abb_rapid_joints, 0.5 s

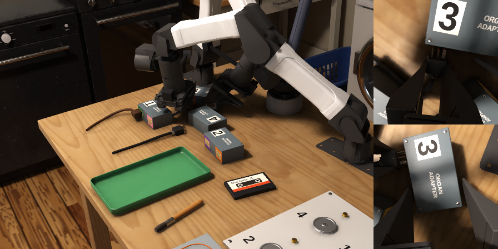R joints 85 13 123 70 107 -30, 144 -149 36, 25 -44 -86, -87 -49 -1, 75. L joints 61 54 51 74 77 91, 224 -168 24, -18 -12 -98, -49 87 -1, 24. Camera 938 919 682, -48 -73 -49, -81 58 -7
T_ROB_R: MoveAbsJ [85.1,12.9,123.2,69.5,106.8,-30.2], vmax, fine, tool0;
T_ROB_R: g_MoveTo 74.8;
T_ROB_L: MoveAbsJ [61.4,53.7,51.5,73.9,77.4,90.8], vmax, fine, tool0;
T_ROB_L: g_MoveTo 24.1;

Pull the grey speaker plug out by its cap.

T_ROB_R: MoveAbsJ [85.5,6.0,119.1,77.3,106.5,-29.3], vmax, fine, tool0;
T_ROB_L: MoveAbsJ [59.4,51.9,47.2,78.8,75.5,83.9], vmax, fine, tool0;
T_ROB_L: g_MoveTo 14.1;
